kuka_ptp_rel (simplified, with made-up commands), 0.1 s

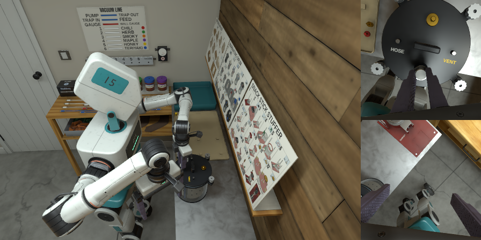R joints 162 50 -126 88 -49 115 -101, 359 -338 1294, 0 0 -100, -72 -70 0, 128. L joints 104 14 -84 99 -75 97 -62, 380 -1 1080, 0 0 -100, 52 -85 0, 21. Torso joints 394. Base. Camera 481 -702 1997, -11 75 -66, 99 15 -1

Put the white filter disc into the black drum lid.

L: PTP_REL {A1 -0.14, A2 0.00, A3 -0.09, A4 0.21, A5 -0.14, A6 -0.15, A7 0.17}
L: GRIP(0.0)
